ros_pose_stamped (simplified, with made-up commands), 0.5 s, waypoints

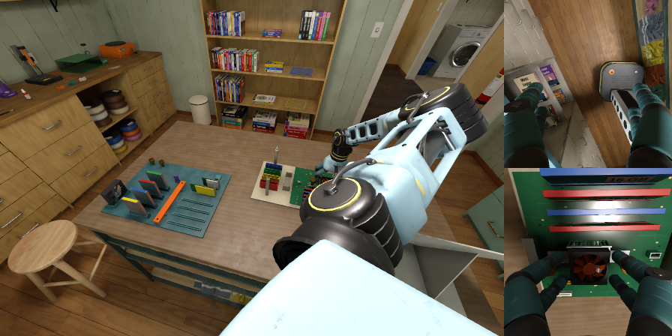R 148 -686 67, 2 -1 -100, 95 33 1, 59, tips 19 -37 130, 19 38 131, -19 38 131, -19 -37 130. L 300 356 231, 0 0 -100, 0 -100 0, 112, tips 19 66 131, 19 -66 131, -19 -66 131, -19 66 131. Base. Head -55 44. Camera 98 -69 659, 41 -59 -70, -82 -57 0
right_pose: {position: {x: 0.1476, y: -0.6856, z: 0.0669}, orientation: {x: 0.581, y: 0.814, z: 0.000, w: 0.010}}
right_gripper: {position: 0.0588}
right_thumb: {thumb_x: 0.0187, thumb_y: -0.0370, thumb_z: 0.1305}
right_index: {index_x: 0.0186, index_y: 0.0380, index_z: 0.1306}
right_middle: {middle_x: -0.0186, middle_y: 0.0375, middle_z: 0.1308}
right_ring: {ring_x: -0.0186, ring_y: -0.0367, ring_z: 0.1304}
left_pose: {position: {x: 0.2996, y: 0.3559, z: 0.2314}, orientation: {x: -1.000, y: 0.000, z: -0.001, w: 0.001}}
left_gripper: {position: 0.1117}
left_thumb: {thumb_x: 0.0186, thumb_y: 0.0661, thumb_z: 0.1310}
left_index: {index_x: 0.0186, index_y: -0.0661, index_z: 0.1310}
left_middle: {middle_x: -0.0186, middle_y: -0.0661, middle_z: 0.1310}
left_ring: {ring_x: -0.0186, ring_y: 0.0661, ring_z: 0.1310}
base: {forward: 0.0000, left: 0.0000, turn_left: 0.000}
head: {pan: -0.958, tilt: 0.769}

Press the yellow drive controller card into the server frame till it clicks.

right_pose: {position: {x: 0.1734, y: -0.6657, z: 0.1033}, orientation: {x: 0.537, y: 0.844, z: 0.000, w: 0.010}}
right_gripper: {position: 0.0601}
right_thumb: {thumb_x: 0.0187, thumb_y: -0.0384, thumb_z: 0.1307}
right_index: {index_x: 0.0186, index_y: 0.0381, index_z: 0.1315}
right_middle: {middle_x: -0.0186, middle_y: 0.0385, middle_z: 0.1308}
right_ring: {ring_x: -0.0186, ring_y: -0.0382, ring_z: 0.1314}
left_pose: {position: {x: 0.2994, y: 0.3565, z: 0.2311}, orientation: {x: -1.000, y: 0.000, z: -0.001, w: 0.001}}
base: {forward: 0.0001, left: 0.0003, turn_left: 0.000}
